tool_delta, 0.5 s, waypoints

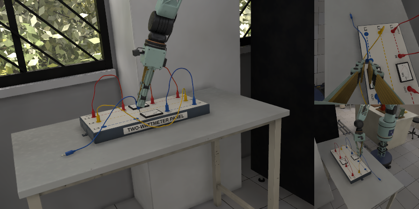R -104 384 1293, -34 94 -2, -17 -4 98, 11. Camera 521, -3 30 95, 100 9 0

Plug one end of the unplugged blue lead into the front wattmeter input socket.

R504524517500524508489
